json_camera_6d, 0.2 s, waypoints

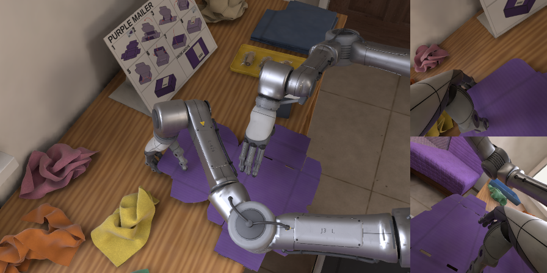R 155 55 1223, 1 65 76, -43 68 -59, 104, tips 9 -10 133, 25 113 135, 7 112 136, -12 113 131. L -91 82 1257, 39 71 58, 82 2 -57, 59, tips 12 -13 134, 25 -89 135, 6 -89 135, -11 -89 131. Base. Camera 1832, -1 -64 -77
{"right": {"position": [0.155, 0.055, 1.223], "rotation": [0.903, 0.321, -0.287, -0.431, 0.684, -0.588], "gripper": 0.104, "thumb": [0.009, -0.010, 0.133], "index": [0.025, 0.113, 0.135], "middle": [0.007, 0.112, 0.136], "ring": [-0.012, 0.113, 0.131]}, "left": {"position": [-0.091, 0.082, 1.257], "rotation": [0.417, -0.703, 0.576, 0.820, 0.017, -0.572], "gripper": 0.059, "thumb": [0.012, -0.013, 0.134], "index": [0.025, -0.089, 0.135], "middle": [0.006, -0.089, 0.135], "ring": [-0.011, -0.089, 0.131]}, "base": [0.000, 0.000, 0.000]}

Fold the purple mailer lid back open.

{"right": {"position": [0.103, 0.037, 1.240], "rotation": [0.904, 0.326, -0.277, -0.428, 0.682, -0.593], "gripper": 0.104, "thumb": [0.009, -0.010, 0.133], "index": [0.025, 0.112, 0.135], "middle": [0.006, 0.112, 0.136], "ring": [-0.011, 0.113, 0.131]}, "left": {"position": [-0.091, 0.082, 1.257], "rotation": [0.417, -0.703, 0.576, 0.820, 0.017, -0.572], "gripper": 0.060, "thumb": [0.012, -0.013, 0.134], "index": [0.025, -0.089, 0.135], "middle": [0.006, -0.089, 0.135], "ring": [-0.011, -0.089, 0.131]}, "base": [0.000, 0.000, 0.000]}
